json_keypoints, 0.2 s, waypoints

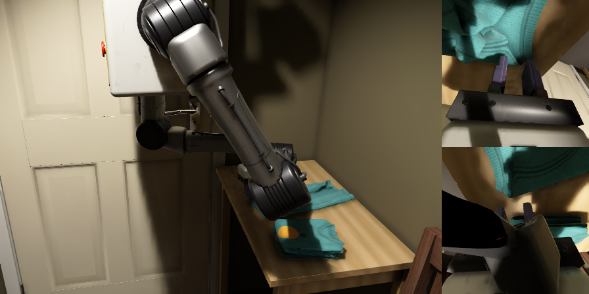R 359 -26 836, 3 7 -100, 100 -2 3, 27. L 342 112 814, 5 1 -100, -99 -16 -5, 27. Base. Camera -78 -979 1438, 25 90 -37, 97 -26 2
{"right": {"points": [355.7, -34.2, 955.5, 335.4, -25.5, 835.2, 382.7, -26.4, 836.5]}, "left": {"points": [335.7, 111.2, 934.3, 318.4, 108.1, 813.3, 364.7, 115.8, 815.6]}, "base": [0.0, 0.0, 0.000]}

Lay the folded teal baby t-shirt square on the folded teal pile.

{"right": {"points": [355.2, -16.9, 940.7, 337.7, -19.1, 819.6, 384.4, -12.0, 822.0]}, "left": {"points": [335.9, 111.7, 930.3, 318.6, 108.4, 809.3, 364.9, 116.2, 811.6]}, "base": [0.5, 0.0, 0.000]}
